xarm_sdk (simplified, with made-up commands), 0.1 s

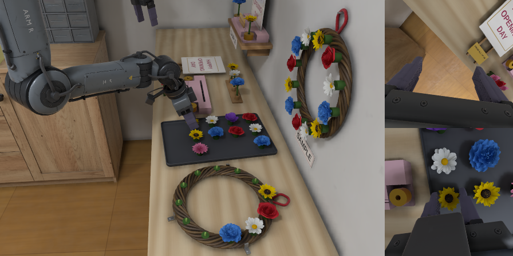R 408 -140 30, 36 -8 -93, -22 -98 0, 38. L 445 405 176, 14 -7 -99, 27 -96 11, 94. Base. Camera 74 -872 644, 33 71 -62, 91 -41 0
right.set_servo_cartesian([407.6, -140.2, 30.1, -180.0, -21.8, -12.7])
right.set_gripper_position(346)
left.set_servo_cartesian([444.7, 404.6, 176.0, 173.7, -6.3, 16.7])
left.set_gripper_position(850)
base.move(0.0, 0.0, 0.0)

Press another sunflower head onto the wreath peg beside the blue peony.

right.set_servo_cartesian([408.0, -140.2, 30.2, -179.9, -21.7, -12.7])
right.set_gripper_position(310)
left.set_servo_cartesian([444.9, 404.5, 175.8, 173.8, -6.3, 16.7])
base.move(0.0, -0.1, 0.0)
